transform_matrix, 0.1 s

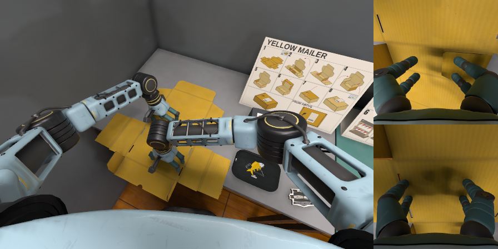R 336 107 816, 0 0 -100, 33 94 0, 100, tips 18 -58 131, 19 59 132, -19 58 131, -19 -58 131. L 503 132 830, -10 -29 -95, 30 91 -30, 63, tips 18 39 124, 19 -40 124, -19 -40 123, -19 40 123. Base. Head 6 59. Camera 120 7 1469, 51 5 -86, 10 -100 0
right matrix: -0.945 0.327 0.004 0.336 0.327 0.945 0.000 0.107 -0.004 0.002 -1.000 0.816; gripper: 0.100; thumb: 0.018 -0.058 0.131; index: 0.019 0.059 0.132; middle: -0.019 0.058 0.131; ring: -0.019 -0.058 0.131
left matrix: -0.949 0.297 -0.105 0.503 0.315 0.905 -0.286 0.132 0.010 -0.304 -0.953 0.830; gripper: 0.063; thumb: 0.018 0.039 0.124; index: 0.019 -0.040 0.124; middle: -0.019 -0.040 0.123; ring: -0.019 0.040 0.123
base: 0.000 0.000 0.000
head: 0.100 1.030

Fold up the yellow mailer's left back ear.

right matrix: -0.945 0.328 0.006 0.337 0.328 0.945 0.005 0.107 -0.004 0.006 -1.000 0.810; gripper: 0.097; thumb: 0.019 -0.055 0.131; index: 0.019 0.058 0.132; ring: -0.019 -0.056 0.132
left matrix: -0.949 0.297 -0.107 0.505 0.315 0.907 -0.279 0.139 0.014 -0.298 -0.954 0.843; gripper: 0.064; thumb: 0.018 0.040 0.123; index: 0.019 -0.040 0.123; ring: -0.019 0.040 0.124
head: 0.103 1.029
